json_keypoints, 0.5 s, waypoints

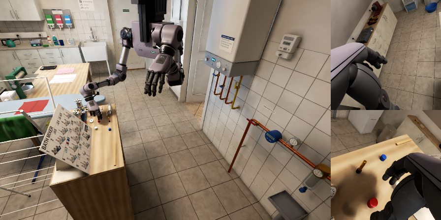R 504 -203 61, 0 0 -100, 35 94 0, 65, tips 15 7 124, 24 87 125, 5 87 125, -11 40 66, -27 38 59. L 593 425 530, 0 0 -100, -100 0 0, 96, tips 15 12 123, 26 -105 124, 5 -106 125, -16 -106 122, -40 -102 103. Base. Camera 1106 770 831, -72 -41 -57, -51 86 3
{"right": {"points": [504.7, -203.6, 180.9, 489.5, -243.3, 60.9, 519.1, -163.3, 61.0], "thumb": [15.1, 6.7, 124.5], "index": [24.1, 86.8, 125.3], "middle": [5.0, 87.2, 125.1], "ring": [-11.3, 39.9, 66.1], "little": [-27.1, 38.0, 59.3]}, "left": {"points": [592.6, 424.7, 649.8, 534.6, 424.8, 529.8, 650.6, 424.8, 529.9], "thumb": [15.0, 12.0, 123.1], "index": [25.9, -105.4, 124.4], "middle": [5.0, -106.2, 125.3], "ring": [-16.1, -106.3, 121.7], "little": [-39.7, -102.0, 103.2]}, "base": [0.0, 0.0, 0.000]}

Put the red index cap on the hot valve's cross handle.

{"right": {"points": [504.3, -206.1, 164.3, 490.9, -241.1, 44.3, 517.0, -171.0, 44.2], "thumb": [15.1, 13.7, 124.5], "index": [23.1, 79.8, 125.3], "middle": [5.0, 80.2, 125.1], "ring": [-11.3, 39.9, 66.2], "little": [-27.2, 38.1, 58.8]}, "left": {"points": [592.5, 424.8, 649.8, 534.5, 424.8, 529.8, 650.5, 424.8, 529.8], "thumb": [15.0, 11.9, 123.1]}}
